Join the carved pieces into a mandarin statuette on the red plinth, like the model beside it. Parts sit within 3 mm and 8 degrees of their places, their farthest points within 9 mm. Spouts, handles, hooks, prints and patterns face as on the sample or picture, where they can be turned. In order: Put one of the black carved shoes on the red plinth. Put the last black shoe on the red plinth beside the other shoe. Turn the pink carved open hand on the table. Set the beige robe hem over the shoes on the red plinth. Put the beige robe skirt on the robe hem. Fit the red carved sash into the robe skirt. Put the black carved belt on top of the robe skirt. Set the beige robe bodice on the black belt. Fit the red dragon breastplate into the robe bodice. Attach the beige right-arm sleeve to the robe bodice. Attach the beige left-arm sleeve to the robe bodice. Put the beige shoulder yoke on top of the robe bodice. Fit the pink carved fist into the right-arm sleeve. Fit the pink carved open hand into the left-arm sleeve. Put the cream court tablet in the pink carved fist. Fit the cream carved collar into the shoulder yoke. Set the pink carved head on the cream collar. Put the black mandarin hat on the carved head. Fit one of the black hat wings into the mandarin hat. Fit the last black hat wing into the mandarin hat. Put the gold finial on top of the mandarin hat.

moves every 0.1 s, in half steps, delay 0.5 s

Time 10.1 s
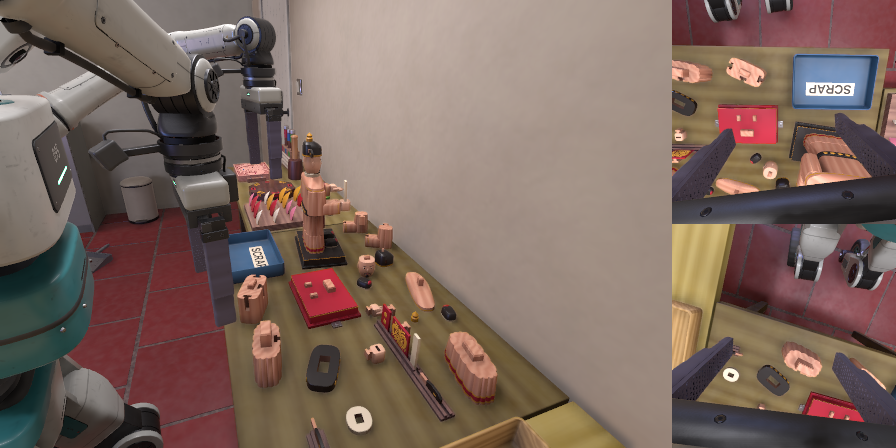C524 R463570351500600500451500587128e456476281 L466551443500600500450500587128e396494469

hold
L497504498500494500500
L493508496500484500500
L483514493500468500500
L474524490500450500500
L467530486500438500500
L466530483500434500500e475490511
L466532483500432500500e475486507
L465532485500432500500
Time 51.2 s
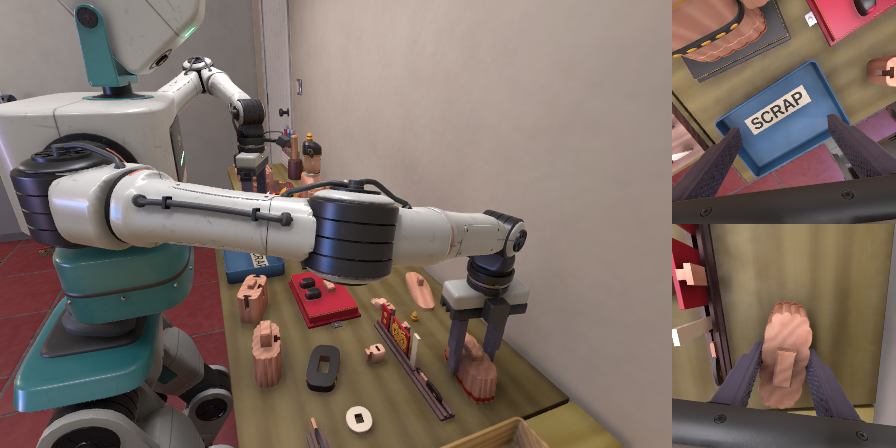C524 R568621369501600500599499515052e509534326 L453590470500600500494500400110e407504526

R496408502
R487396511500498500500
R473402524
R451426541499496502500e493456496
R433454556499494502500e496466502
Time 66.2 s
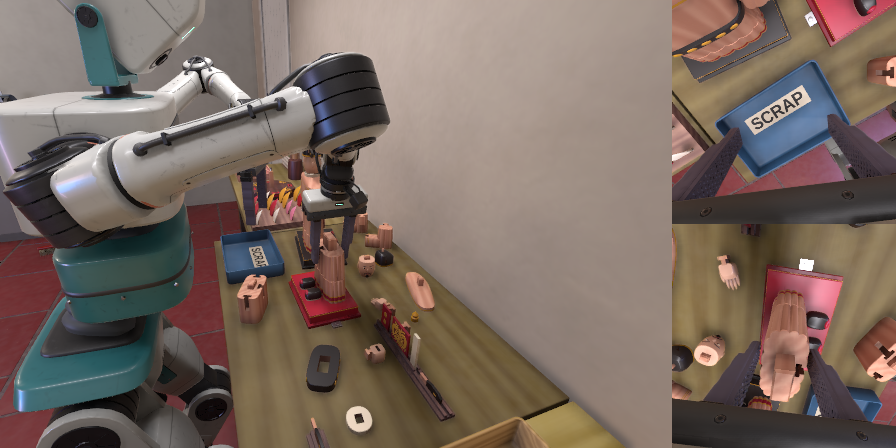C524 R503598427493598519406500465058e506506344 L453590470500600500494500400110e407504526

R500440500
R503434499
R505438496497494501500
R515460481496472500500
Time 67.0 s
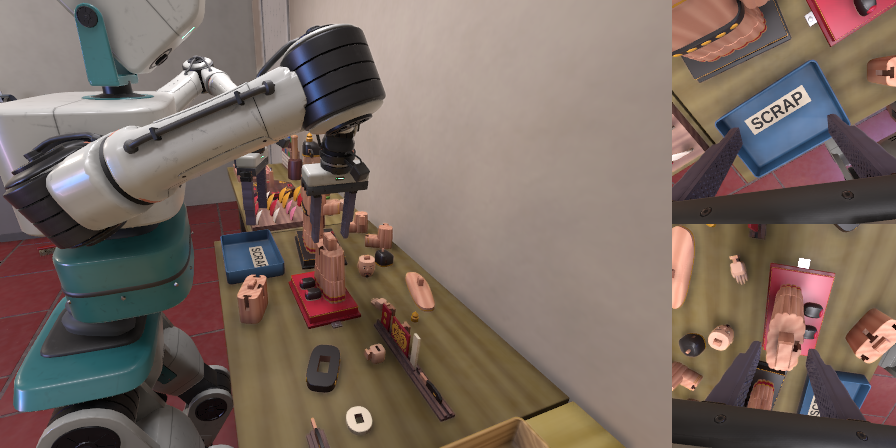C524 R503583427493598519407500464058e504500341 L453590470500600500494500400110e407504526

R543546453495434493500
R543546453495434493500
R545546454496434491500
R546546455498434492500
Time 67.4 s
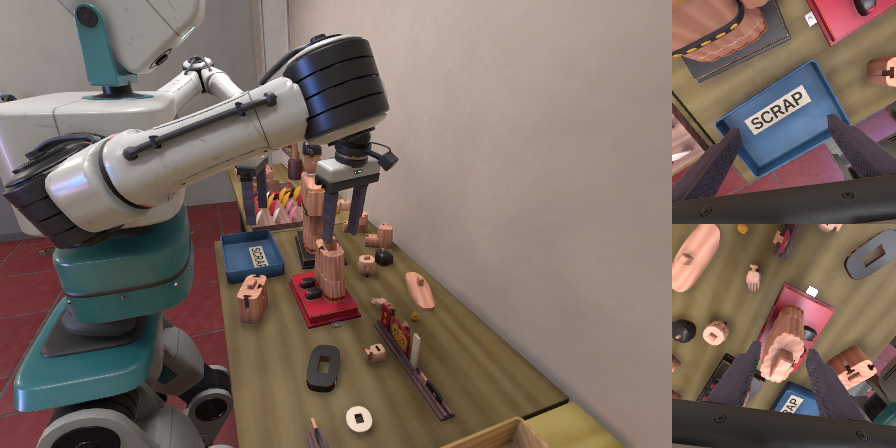C524 R509582419489599511426500433058e505503339 L453590470500600500494500400110e407504526

R544544456499434490500e504522481
R542542459500436491500e501516478
R536538465500444491500
R527528474501460494500
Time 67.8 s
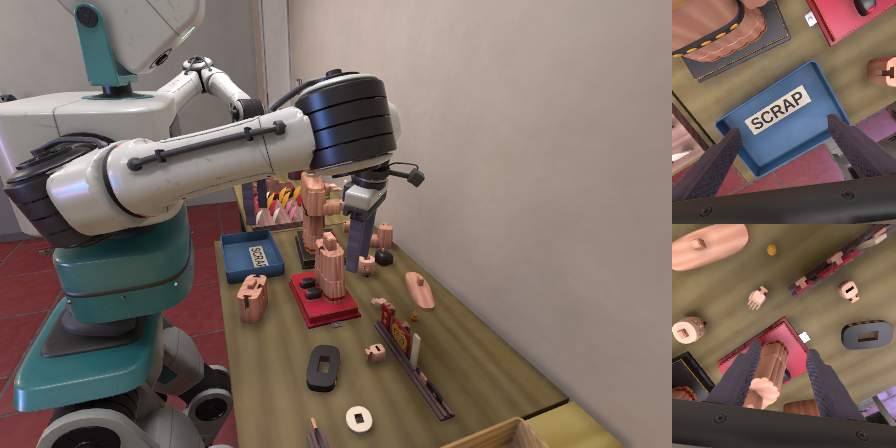C524 R519593409492600503467500406058e508510336 L453590470500600500494500400110e407504526

R518516485500474496500
R508506493501488498500
R501502498500496500500
hold
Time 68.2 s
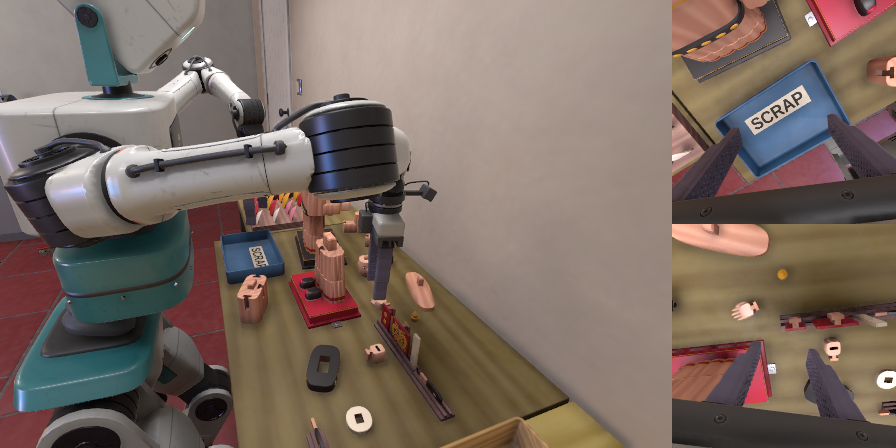C524 R528602400497600500515500401058e508515331 L453590470500600500494500400110e407504526

hold
R500500500500502500476
hold
R500500500500500500500
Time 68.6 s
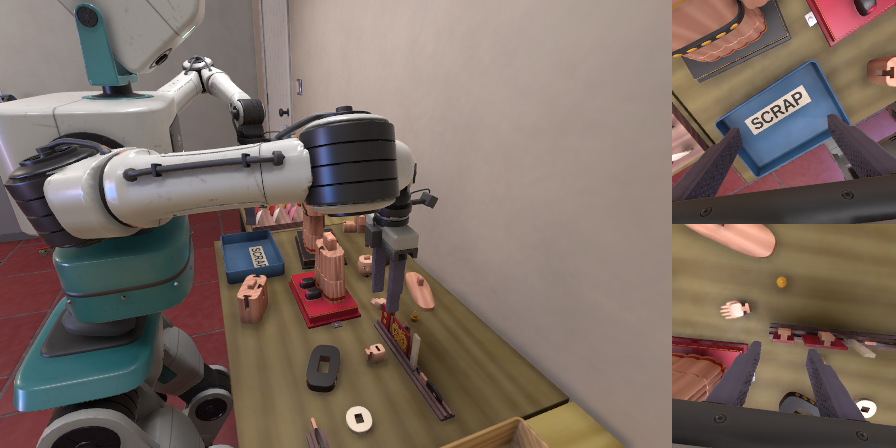C524 R531605397500600500531500405058e508518328 L453590470500600500494500400110e407504526

hold
R500502500
R499508502500498500500
R499514502500496500500
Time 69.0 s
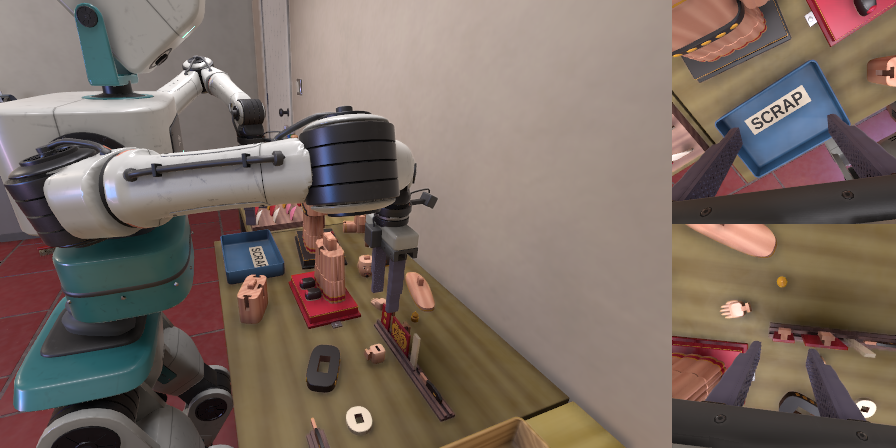C524 R531605397500600500531500405057e508518328 L453590470500600500494500400110e407504526

R499520502499496502500
R502522501501496503500
R502520501
R500520500500498500500
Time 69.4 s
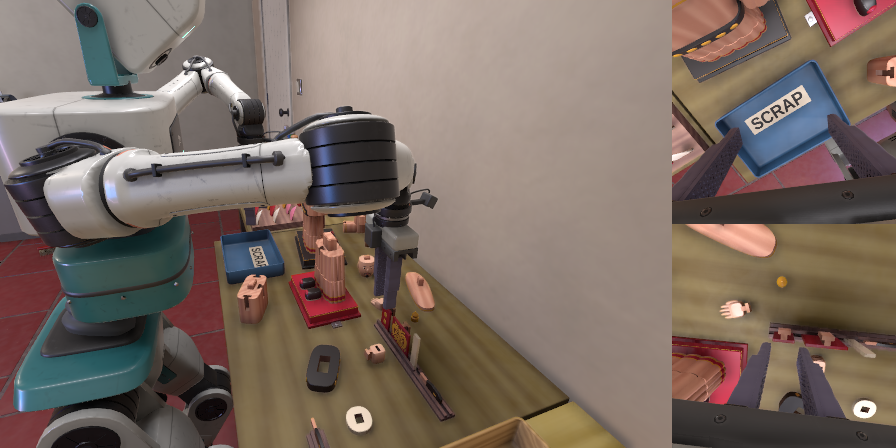C524 R531606397500600500531500405034e508518328 L453590470500600500494500400110e407504526

R500524500
R500526500
R500526500
R500524500
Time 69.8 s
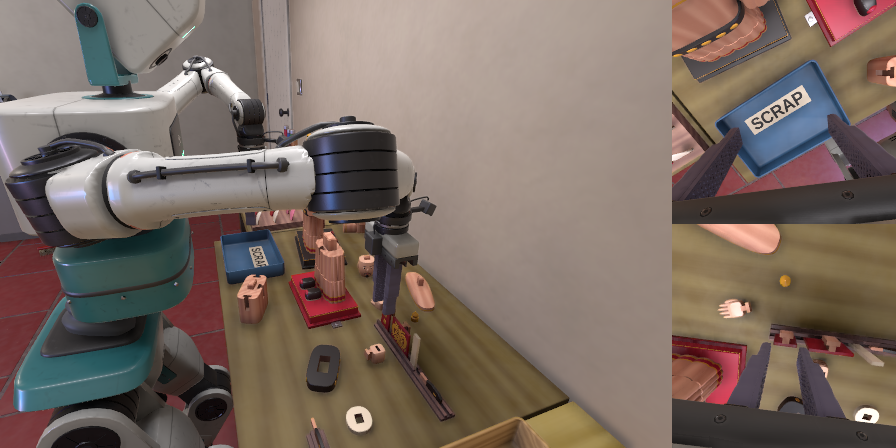C524 R531610397499600500534500406034e509520329 L453590470500600500494500400110e407504526

R500514500
hold
hold
R500500500500500500466
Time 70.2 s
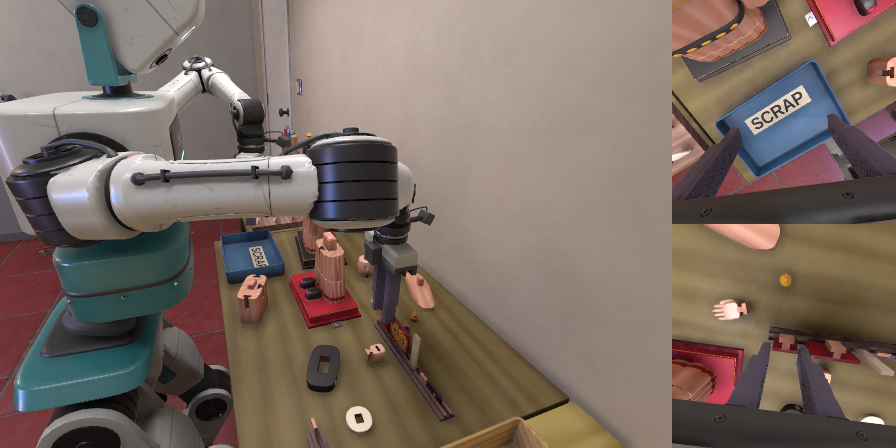C524 R531615397499600499535500406034e509522330 L453590470500600500494500400110e407504526

hold
hold
hold
R500496500
R499484502
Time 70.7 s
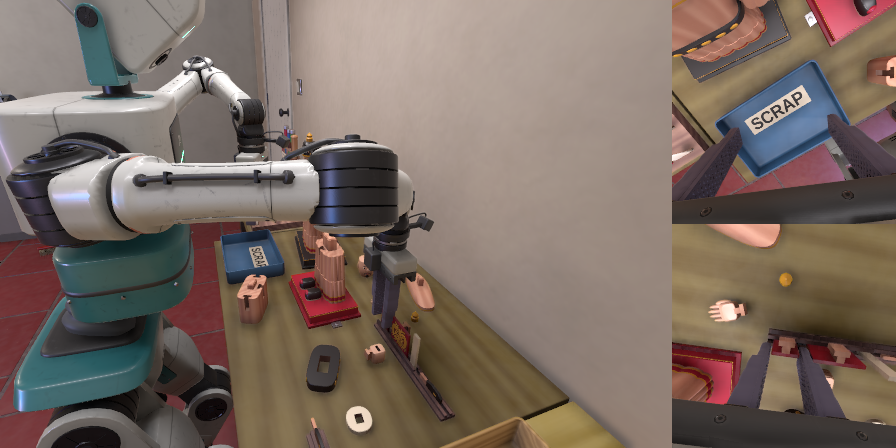C524 R531618397499600499535500406034e510524330 L453590470500600500494500400110e407504526

R495470501
R473458503
R449452505
R424458505
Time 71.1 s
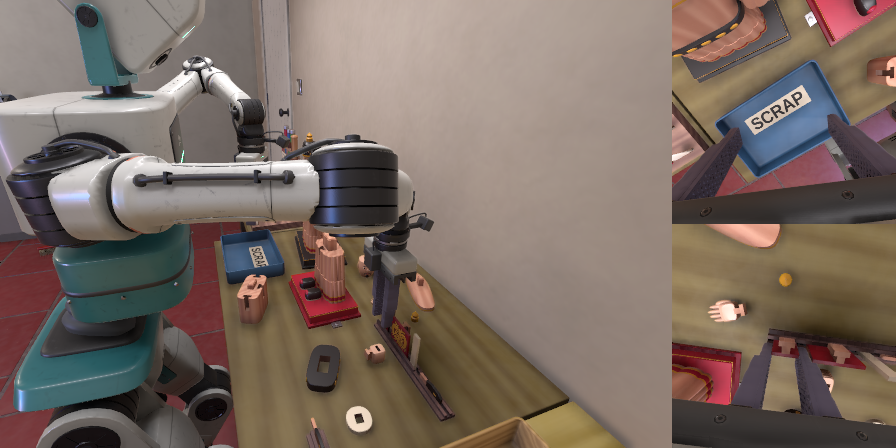C524 R531618397499600499535500406030e510524330 L453590470500600500494500400110e407504526

R408466508e492466493
R400470510
R401470513
R406466520
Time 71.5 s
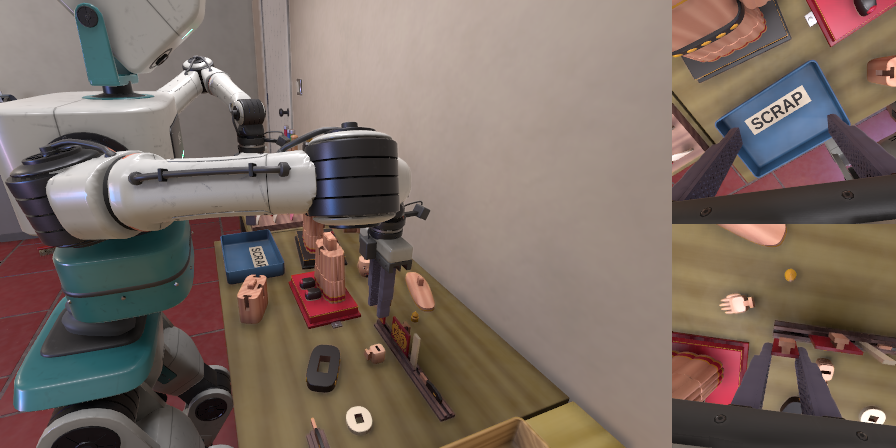C524 R527611398499600500535500406030e509521329 L453590470500600500494500400110e407504526

R414460534500500500500
R439454555
R467448571
R492454583
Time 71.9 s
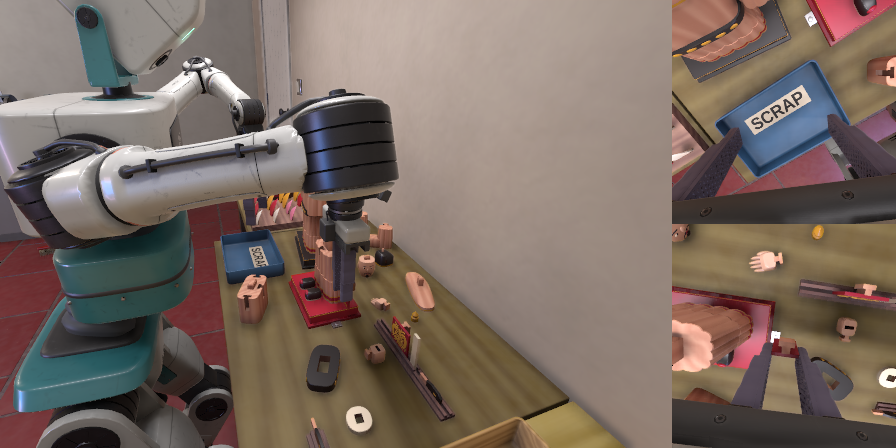C524 R507603399500600500535500406030e508514328 L453590470500600500494500400110e407504526

R507466580
R509494553
R507518525
R503518506
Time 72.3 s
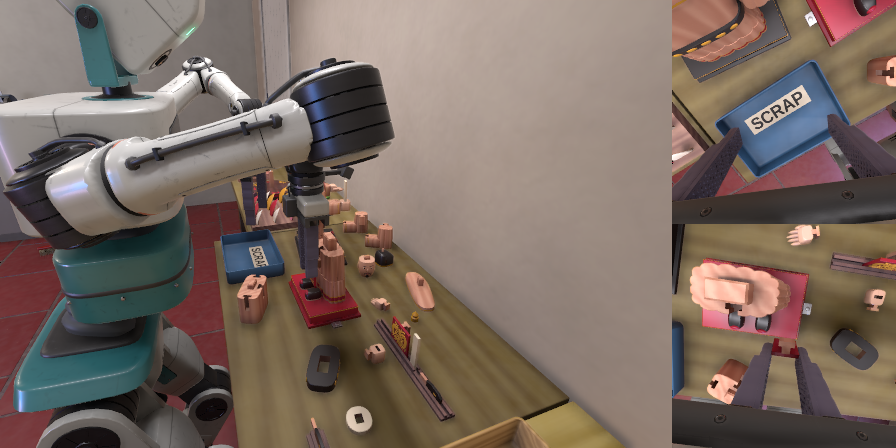C524 R491593409500600499535499406030e507508336 L453590470500600500494500400110e407504526

hold
hold
R503504502501500498500
R507506504
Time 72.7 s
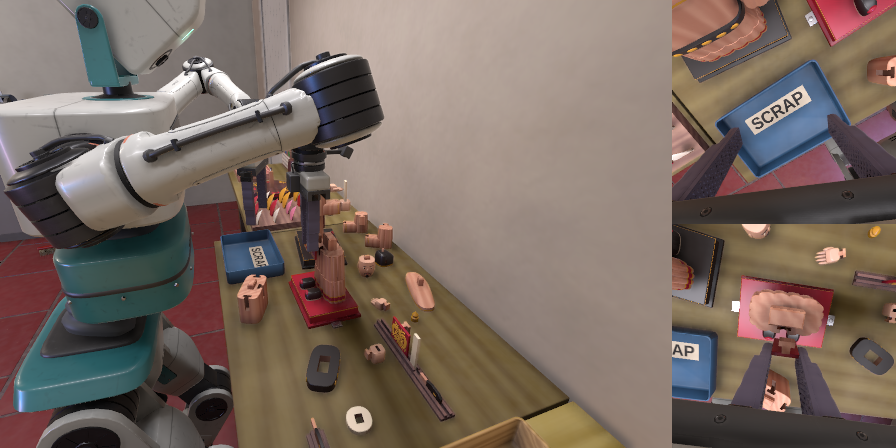C524 R492589423499600499535499406030e506506350 L453590470500600500494500400110e407504526

R507508504
R507508504
R503508502501500498500
R500508500
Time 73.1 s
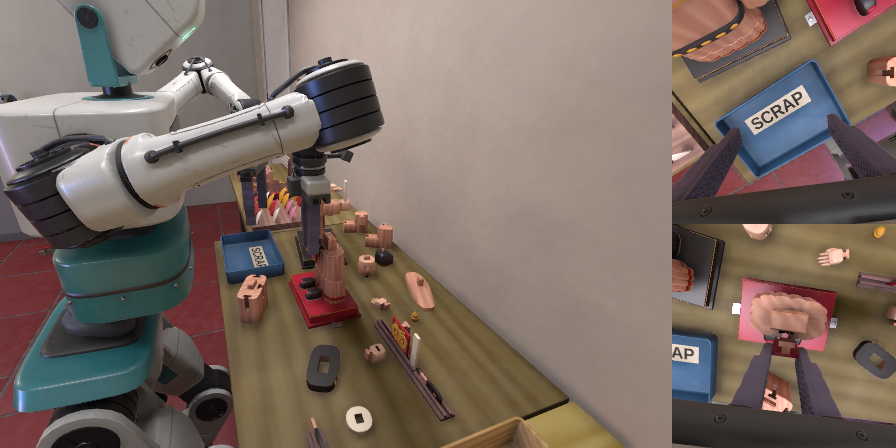C524 R492591423500600500535500406030e506507351 L453590470500600500494500400110e407504526

R500512500
R500514500e500500504
R500520500
R498528499
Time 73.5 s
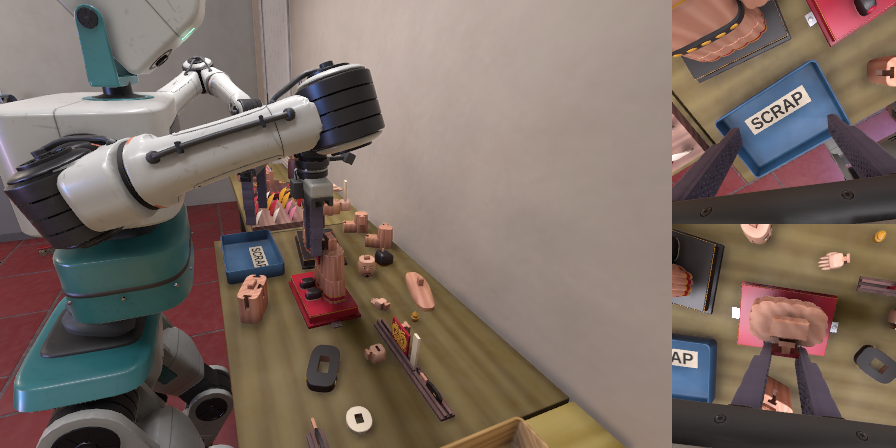C524 R494592424500600500535500406030e506508352 L453590470500600500494500400110e407504526

R498532499
R498528499
R498512499
R498502499
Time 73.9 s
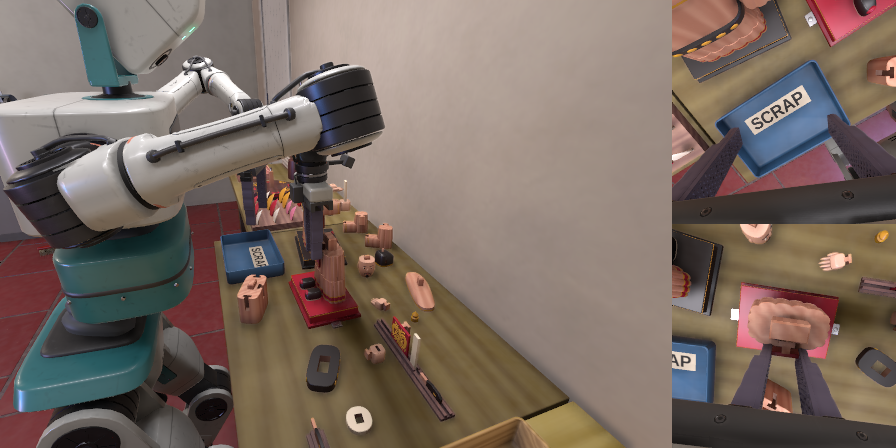C524 R494594424501600501535500406030e506508352 L453590470500600500494500400110e407504526

hold
R498500499
hold
hold
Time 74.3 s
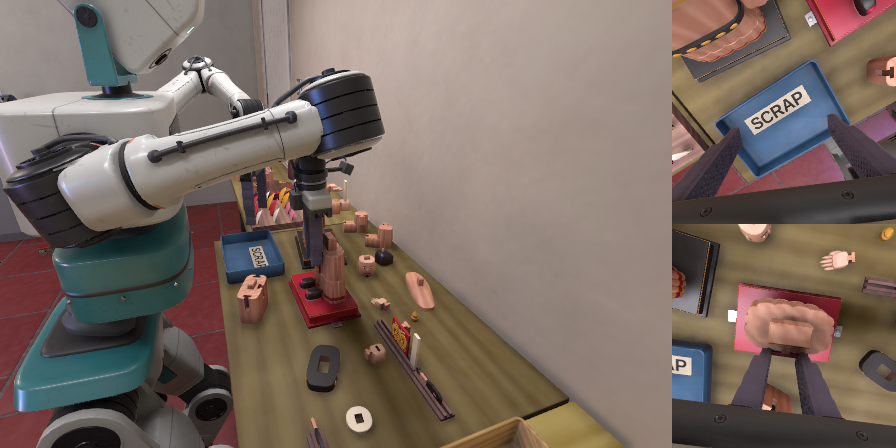C524 R494598424502600501535500406030e507510353 L453590470500600500494500400110e407504526

R500500500499500502540
R500500500499500502540
R500500500500500500540
R500502500500500500540
R500502500500500500540
R500502500500500500540
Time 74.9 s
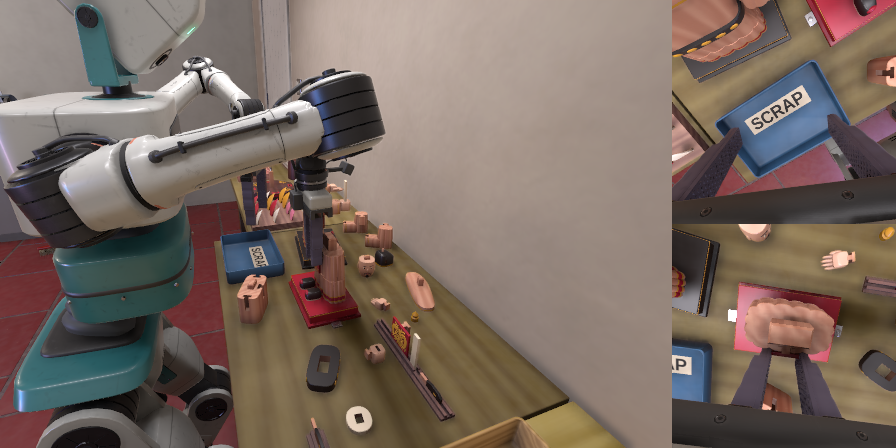C524 R494598424501600500535500406030e507510353 L453590470500600500494500400110e407504526

R500500500500500500540
R500500500500500500530
hold
hold
R500492500
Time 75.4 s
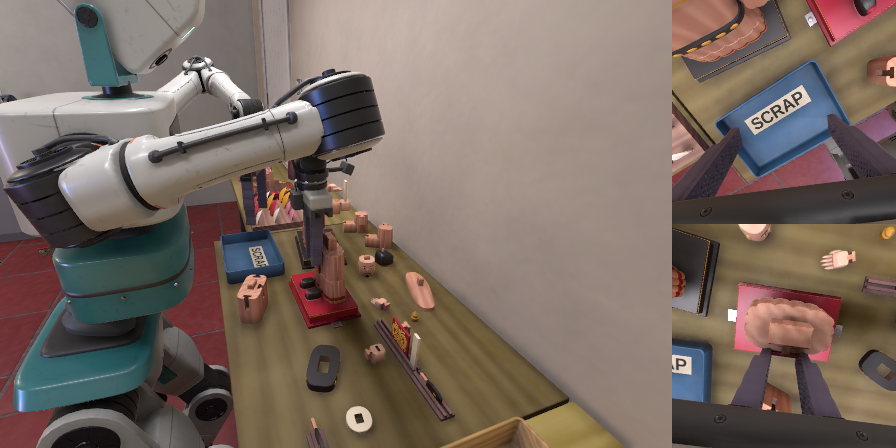C524 R494598424501600500535500406030e507510353 L453590470500600500494500400110e407504526

R500478500
R497472489500494500500
R493476468500484500500
R488494445499474502500
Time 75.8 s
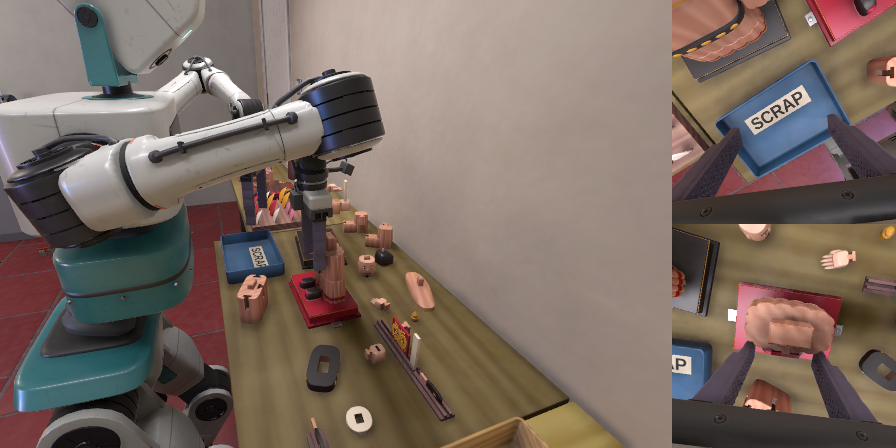C524 R494598424501600500535500406072e507510353 L453590470500600500494500400110e407504526

R482518423499462502500
R482536411499454502500
R486542407499452502500
R495544407497450501500e496520417
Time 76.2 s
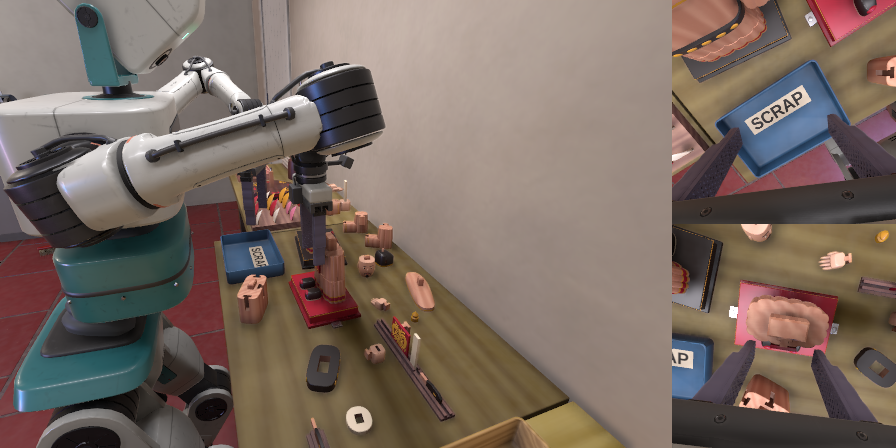C524 R493594422501600500538500407072e507508351 L453590470500600500494500400110e407504526

R509546408497448501500e490522416
R520546412500448500500e483526412
R531546414500446500500
R537544422498448499500
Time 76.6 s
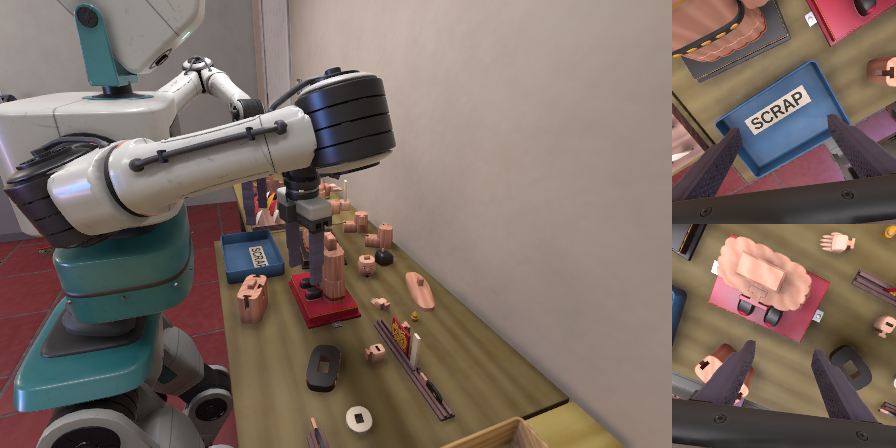C524 R490598405500600501564500423072e508510337 L453590470500600500494500400110e407504526

R541540431497452501500
R538532446497462501500
R527520465498474499500
R514510480501486498500
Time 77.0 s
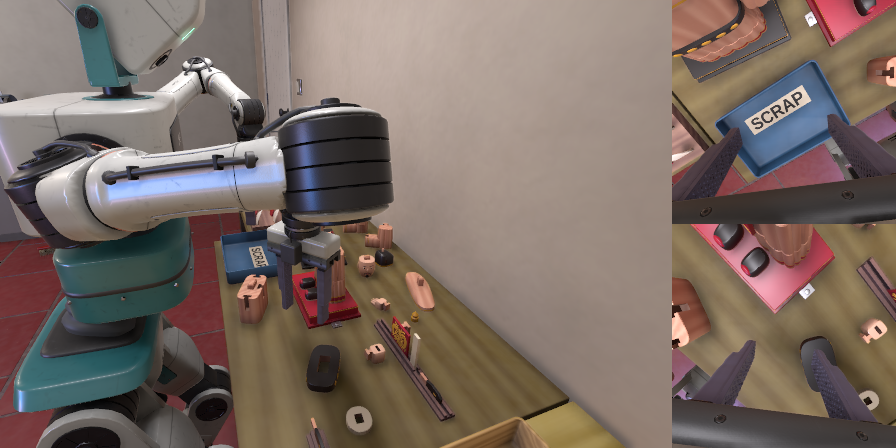C524 R492608385500600501588500453072e505515318 L453590470500600500494500400110e407504526

R506504494
hold
R502500501498500499500
R500500500
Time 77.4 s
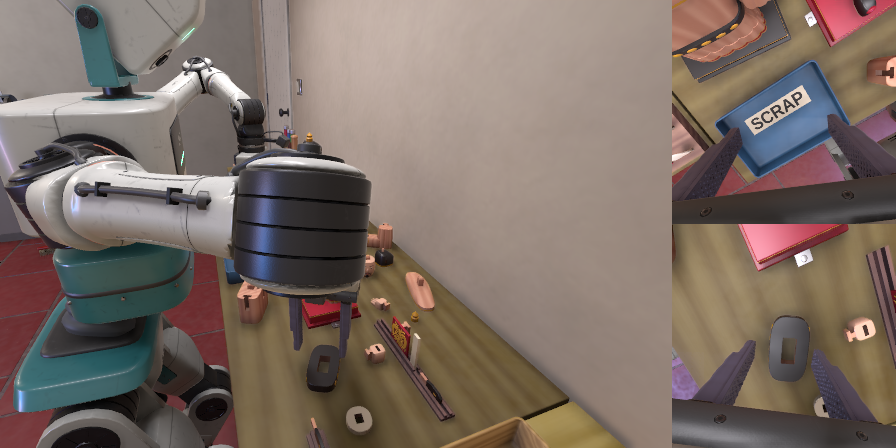C524 R500616372499600500599500483072e500521303 L453590470500600500494500400110e407504526

hold
R499504502
R499510502
R499522502500498500500
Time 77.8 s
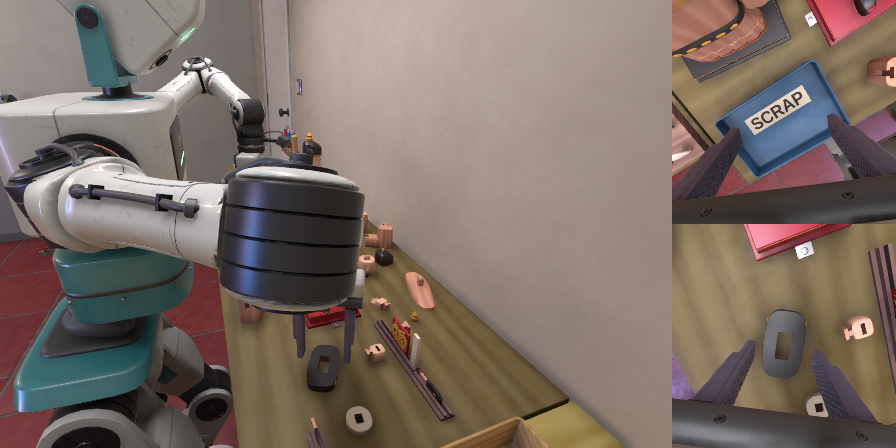C524 R501617370500600500599500487072e499522300 L453590470500600500494500400110e407504526

R499532502
R499534502e508510514
R499528502502500501500e506504510
R500516500e501508505
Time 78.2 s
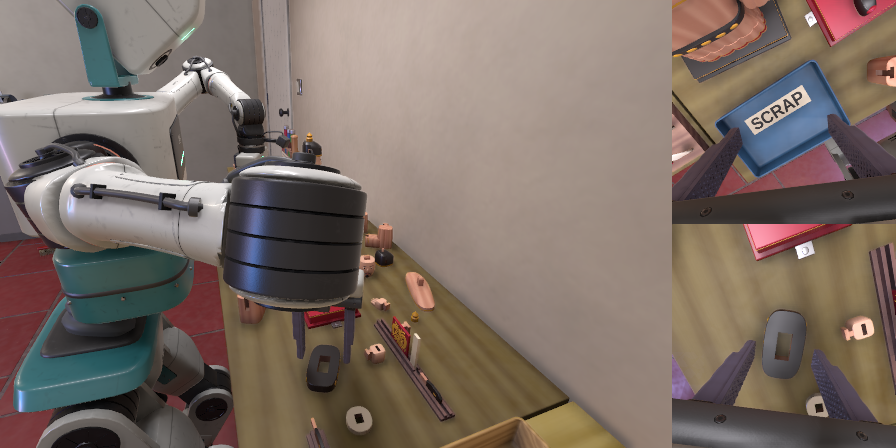C524 R501618370500600500599500488072e499522301 L453590470500600500494500400110e407504526

R500506500
hold
hold
hold
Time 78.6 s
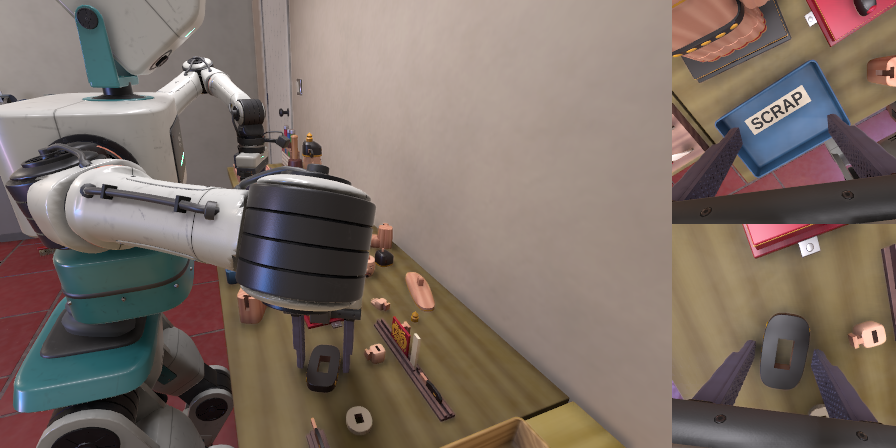C524 R501624371500600500599500488072e500524303 L453590470500600500494500400110e407504526

R500500500500500500460
R500500500500500500460
R500500500500500500460
R500500500500500500460
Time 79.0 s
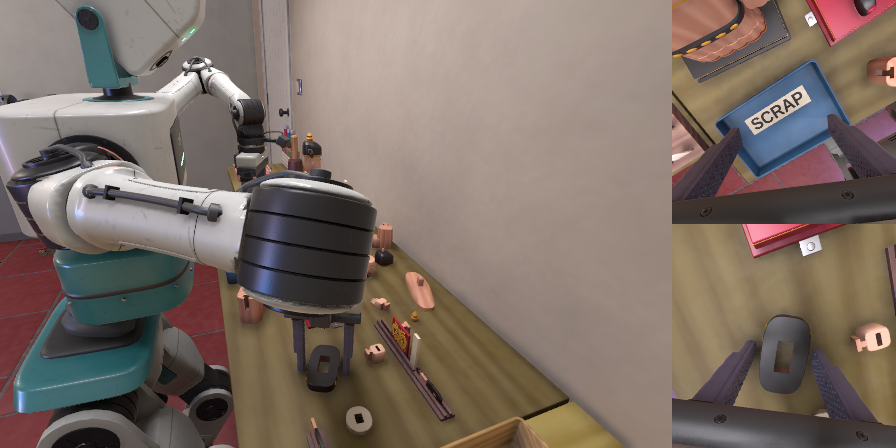C524 R501626371500600500599500488072e501525303 L453590470500600500494500400110e407504526

R500500500500500500490
R500500500500500500490
R500492500500500500490
R500476500
R504454514500494500500
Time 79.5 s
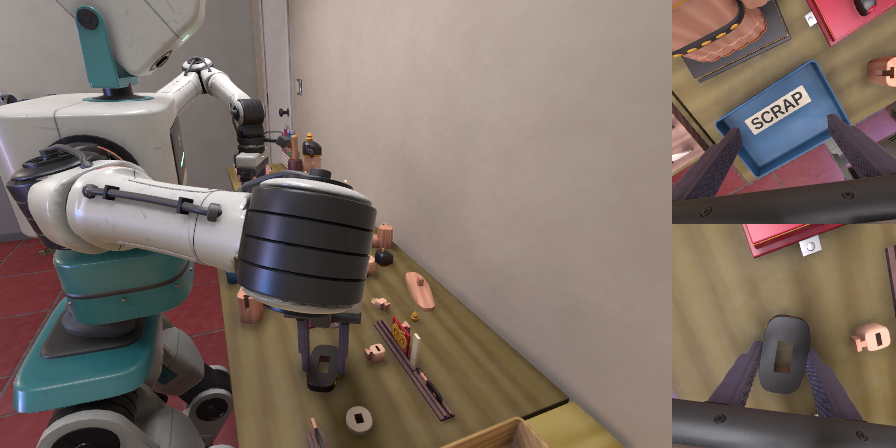C524 R501626371500600500599500488055e501525303 L453590470500600500494500400110e407504526

R510432535500486500500
R513418549498480499500
R517414556497478501500e515454543
R516414560499478502500e512450551
R515414562500476500500
R512418564500476500500
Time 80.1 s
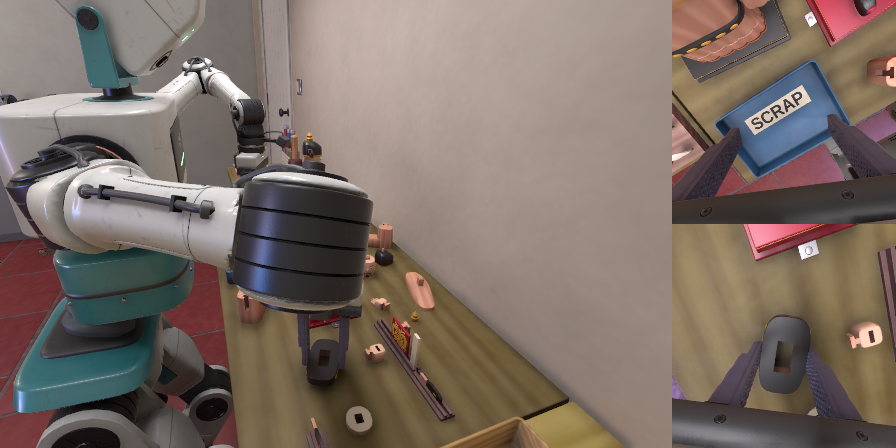C524 R501620372500600501599500490055e500523303 L453590470500600500494500400110e407504526

R508422571500478500500
R504428578500482500500
R497436586501484498500
R491446592501484498500
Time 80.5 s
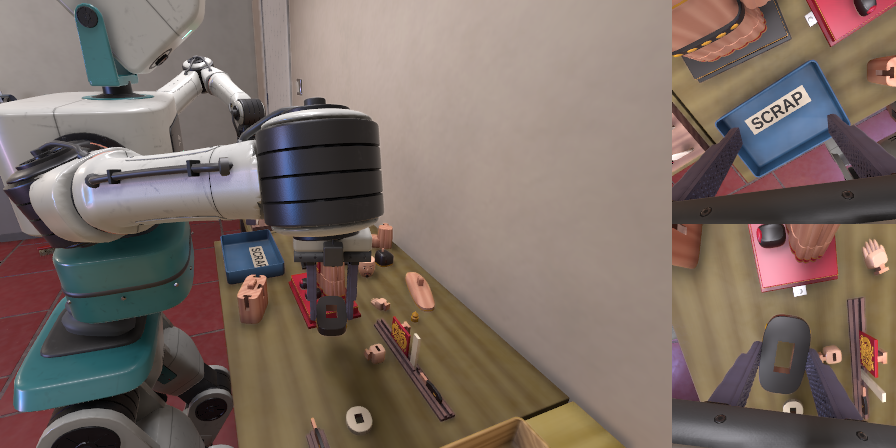C524 R505602384500600500600500506055e503513312 L453590470500600500494500400110e407504526

R487454596500486500500
R485472591502490501500e494484587
R485498579503492499500
R489520556503494499500
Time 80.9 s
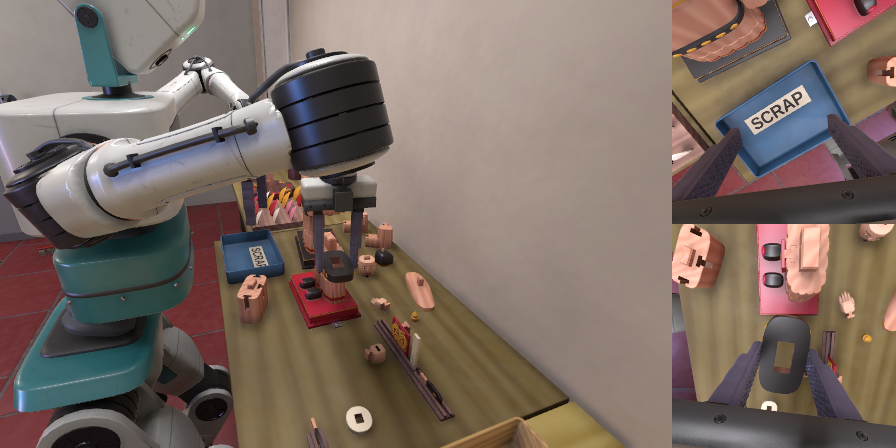C524 R507584399500600499597501522055e505506326 L453590470500600500494500400110e407504526

R496532528
R501528507
R500514500
hold
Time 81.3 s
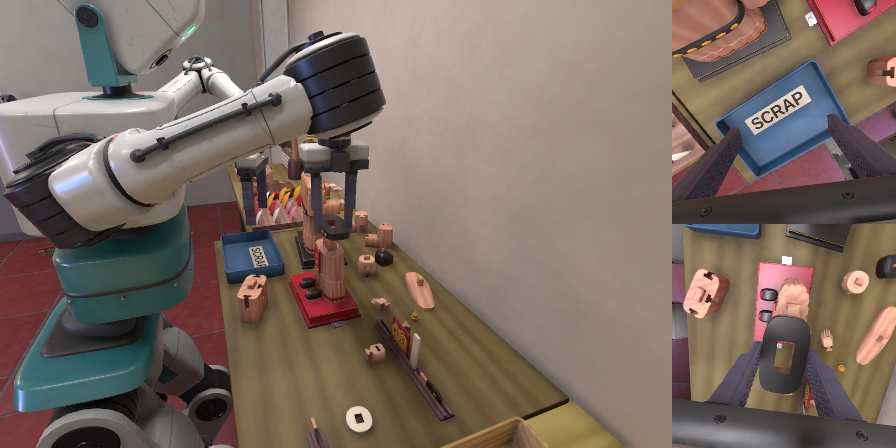C524 R504575420499600499595501532055e505501345 L453590470500600500494500400110e407503526

hold
R500506500500498500500
R500512500500496500500
R500512500
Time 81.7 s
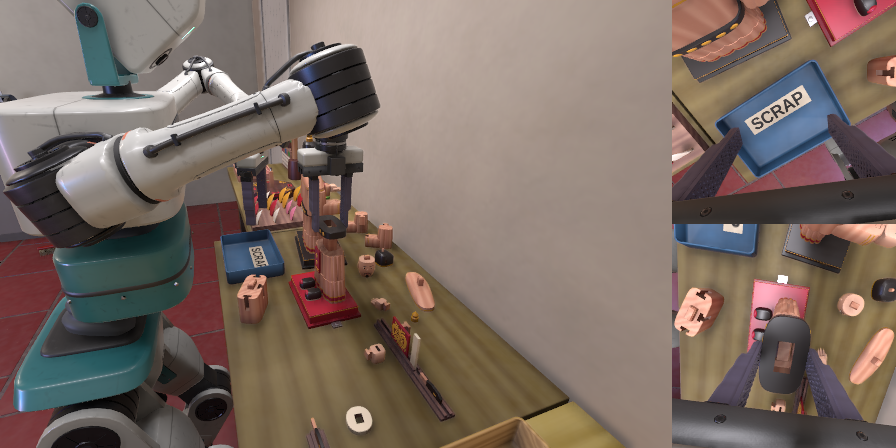C524 R503580427500600500594500535055e505504353 L453590470500600500494500400110e407504526

R500510500
R500512500
R500516500
R500522500
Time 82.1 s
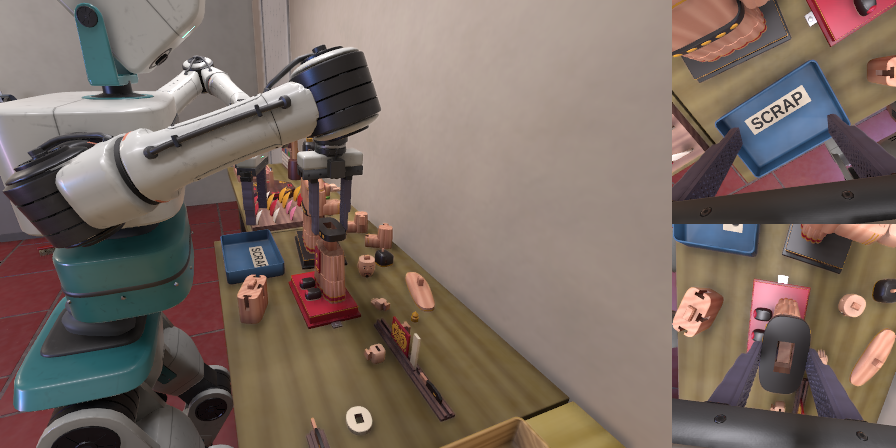C524 R503581427500600500593500536055e505504353 L453590470500600500494500400110e407504526

R500526500
R500526500
R500522500
R500512500
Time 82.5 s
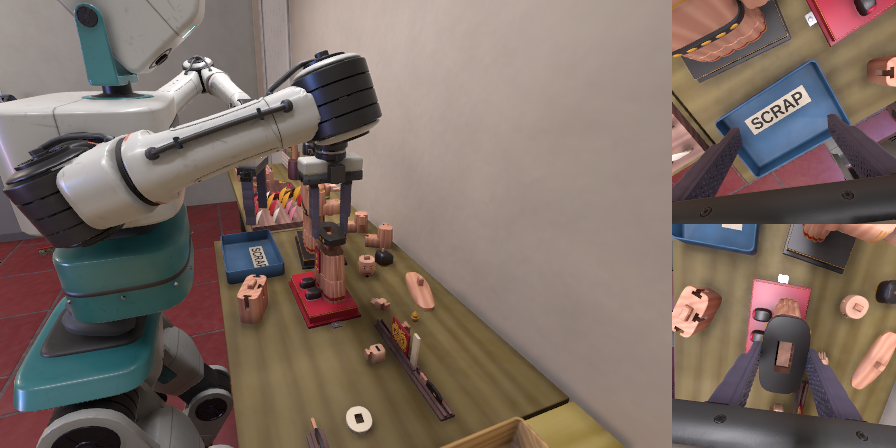C524 R503584427500600500593500536055e505506353 L453590470500600500494500400110e407504526

hold
hold
R500502500500500500510
hold
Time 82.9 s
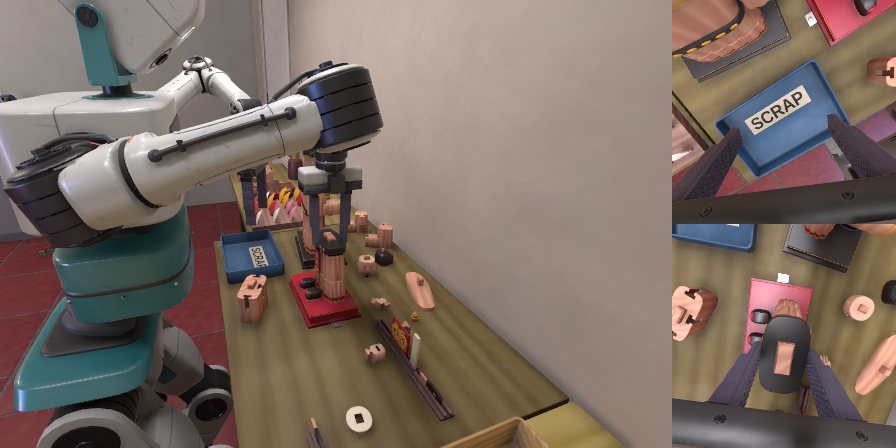C524 R503589427500600500593500536055e506508353 L453590470500600500494500400110e407504526

hold
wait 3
R500490500 L501502494
R500476500 L502504480
R506454494501506498500 L505508459
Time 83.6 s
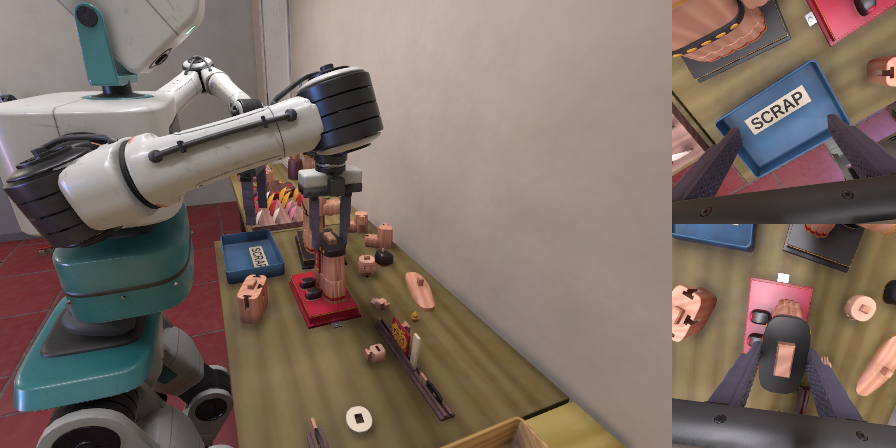C524 R503590427500600500593500536063e506509354 L453590470500600500494500400110e407504526

R514432483500518500500 L509512436
R527438465500536500500 L510516418
R541474445500554500500e495476449 L513518408e600472437
R549506434499566502500 L514518407e597476426
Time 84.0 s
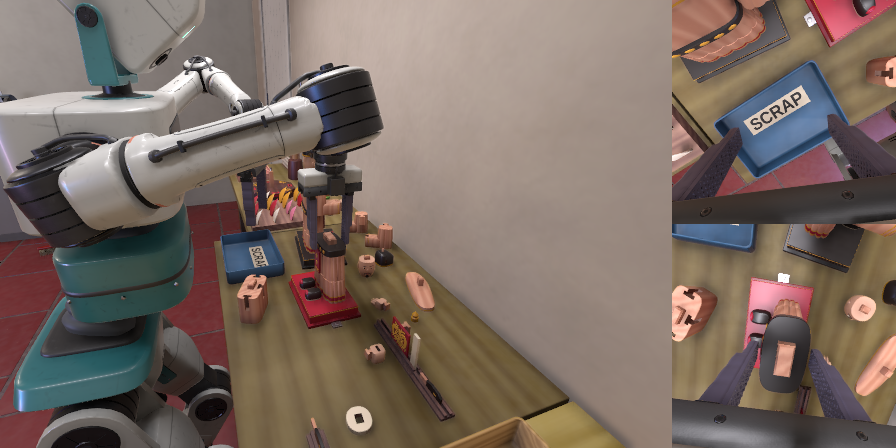C524 R503589427500600500593500537065e506509353 L453590469500600500494500400110e407503526

R551522430499570502500 L512518406
R552526433500570500500 L512518406
R552528433498570499500 L513518404
R553528431498570499500 L513518408
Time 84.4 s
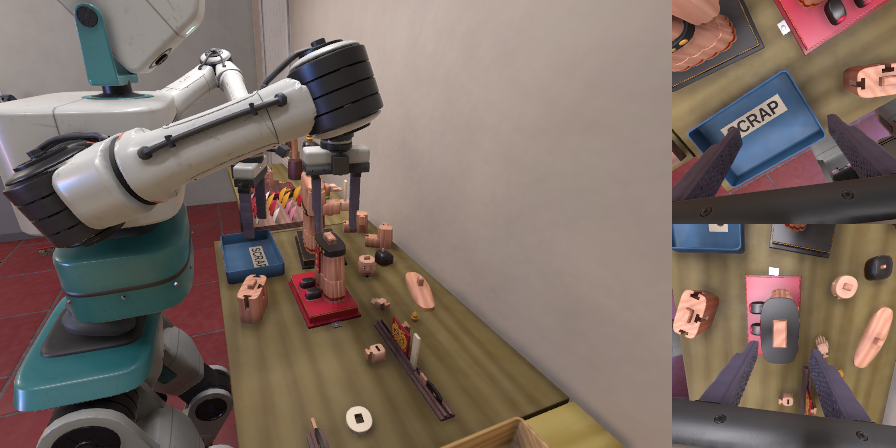C524 R507577422501600500598499517065e505503348 L455593454500600500494500400110e423499519

R553526431500570500500 L513516413
R552528433500568500500 L509514427499500497500
R551534435498568499500e493508459 L505510450
R544548442498560499500 L503506474
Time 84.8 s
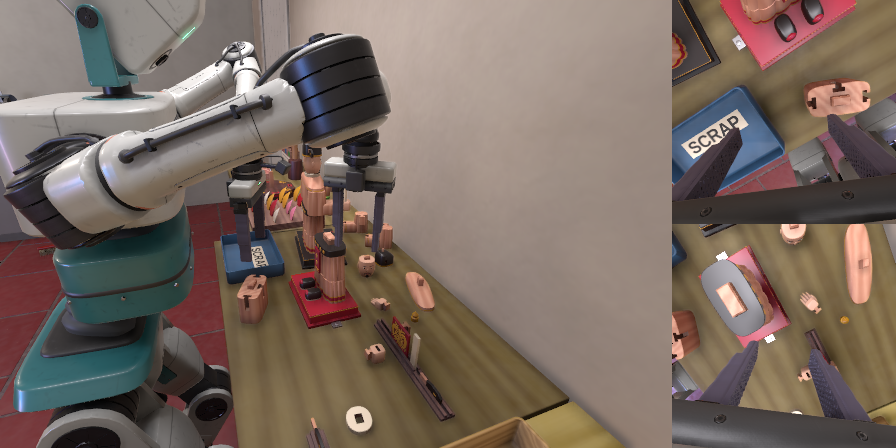C524 R518582407500600500594500465065e505503335 L457597433499600501494501400110e444495501

R535564455499546497500
R521566471499530497500
R510552487500514500500
R504530498 L500498500
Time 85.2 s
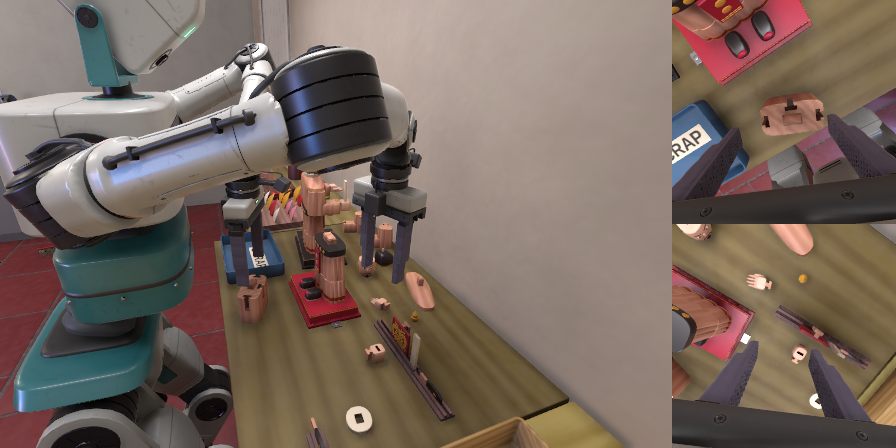C524 R530588392499600500563501423065e504506324 L460601416500600501494501400110e457497483

R500512500
hold
hold
hold
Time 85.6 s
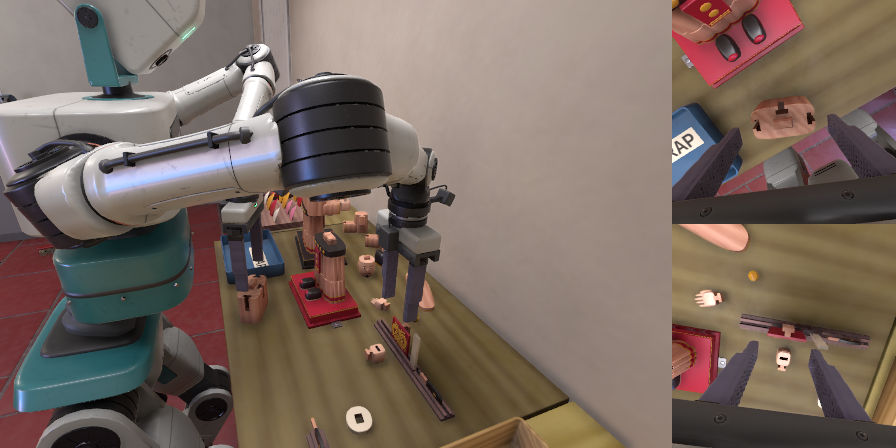C524 R536601383500600500537500407065e505510319 L460601414500600500494500400110e458498479

L502512501
L501526503499502502500
L499538502e510516490
L500544500
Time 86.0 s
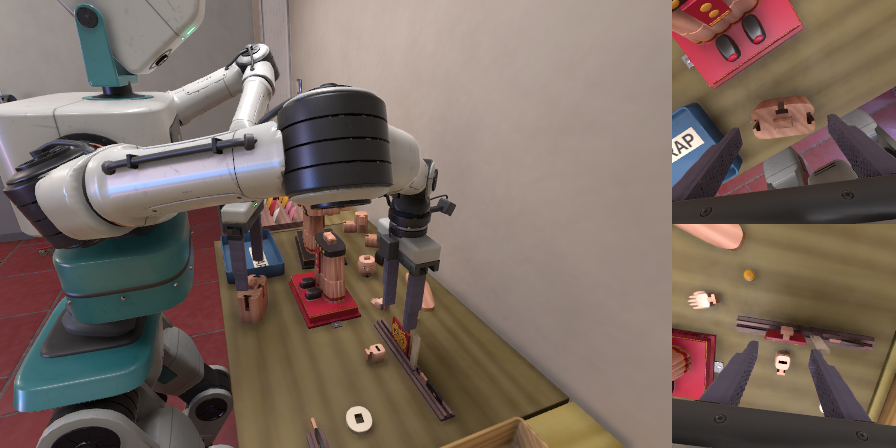C524 R536604383500600500536500407065e505512319 L460601414501600500494500400110e458498479

L500548500
L500548500
L500540500
L500528500
